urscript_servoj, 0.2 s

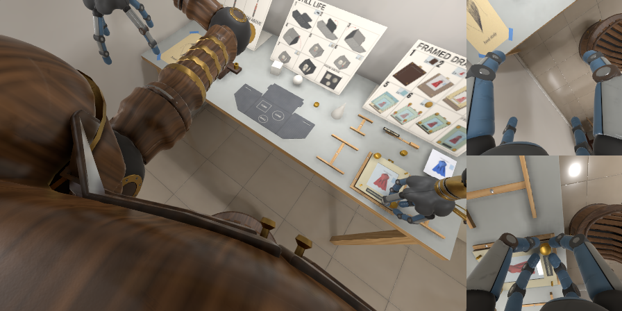R joints 83 86 -112 124 73 -74 -69, 484 -435 37, 0 -1 -100, -40 92 0, 33, tips 0 -26 179, 26 0 179, 0 27 179, -27 0 179. L joints -2 80 67 106 -86 -115 -10, 501 639 318, 0 0 -100, 0 -100 0, 195, tips 0 110 179, 110 0 179, 0 -110 179, -110 0 179. Torso joints 316. Base. Camera 91 27 739, 38 20 -90, 45 -89 0
servoj([1.4567, 1.4968, -1.9619, 2.1712, 1.2726, -1.2965, -1.2059]) # right
rq_move(212) # right
set_thumb([0.000, -0.026, 0.179]) # right
set_index([0.026, 0.000, 0.179]) # right
set_middle([0.000, 0.027, 0.179]) # right
set_ring([-0.027, 0.000, 0.179]) # right
servoj([-0.0376, 1.3955, 1.1691, 1.8433, -1.4979, -2.0024, -0.1832]) # left
rq_move(0) # left
set_thumb([0.000, 0.110, 0.179]) # left
set_index([0.110, 0.000, 0.179]) # left
set_middle([0.000, -0.110, 0.179]) # left
set_ring([-0.110, 0.000, 0.179]) # left
set_torso([0.316])
set_base([0.000, 0.000, 0.0000])

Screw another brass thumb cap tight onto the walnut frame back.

servoj([1.4401, 1.5400, -1.9899, 2.1720, 1.2905, -1.2467, -1.6195]) # right
rq_move(211) # right
set_thumb([0.000, -0.026, 0.178]) # right
set_index([0.026, 0.000, 0.178]) # right
set_middle([0.001, 0.027, 0.179]) # right
set_base([0.000, 0.000, -0.0005])
